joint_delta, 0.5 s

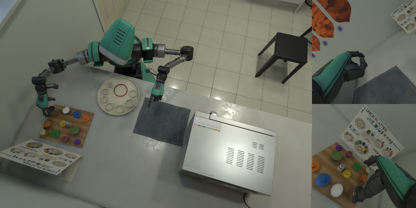R joints 103 76 -35 90 73 -98 16, 563 -488 209, 0 0 -100, 98 -19 0, 96, tips 15 -12 123, 24 105 125, 7 106 125, -10 40 67, -21 39 60. L joints 139 77 -82 121 83 -56 30, 589 212 237, 43 -17 -88, -82 33 -47, 0, tips 33 -78 95, 29 -110 121, 5 -40 64, -10 -38 59, -22 -38 54. Torso joints 52. Base. Camera 1110 189 1522, -36 3 -93, 9 100 0

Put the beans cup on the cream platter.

R540486431488517532497500t500500500i500502500m500500500r500500500l500500500 L501500501499501499499500t500500501i500500500m500500500r500500500l500500500 B500500500
